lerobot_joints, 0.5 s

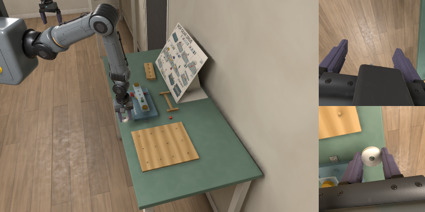R joints 13 124 -92 126 -11 -3 62, 58 -563 84, 0 -1 -100, -45 89 -1, 39. L joints 124 4 -114 76 -78 38 159, 529 19 372, 0 0 -100, 0 -100 0, 94. Torso joints 610. Base. Camera -937 -936 1067, 75 14 -65, 18 -98 0
{"right_j1.pos": 13.3, "right_j2.pos": 123.6, "right_j3.pos": -92.5, "right_j4.pos": 126.1, "right_j5.pos": -10.9, "right_j6.pos": -3.2, "right_j7.pos": 62.3, "right_grip.pos": 41, "left_j1.pos": 123.8, "left_j2.pos": 3.8, "left_j3.pos": -114.2, "left_j4.pos": 76.4, "left_j5.pos": -77.7, "left_j6.pos": 37.7, "left_j7.pos": 159.4, "left_grip.pos": 100, "t1.pos": 609.7, "forward.pos": 0.0, "left.pos": 0.0, "turn_left.pos": 0.0}

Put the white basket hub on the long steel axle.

{"right_j1.pos": 12.7, "right_j2.pos": 121.7, "right_j3.pos": -69.0, "right_j4.pos": 118.6, "right_j5.pos": -30.3, "right_j6.pos": 6.3, "right_j7.pos": 71.8, "right_grip.pos": 2, "left_j1.pos": 123.8, "left_j2.pos": 3.8, "left_j3.pos": -114.2, "left_j4.pos": 76.4, "left_j5.pos": -77.7, "left_j6.pos": 37.7, "left_j7.pos": 159.4, "left_grip.pos": 100, "t1.pos": 609.7, "forward.pos": 0.0, "left.pos": 0.0, "turn_left.pos": 0.0}
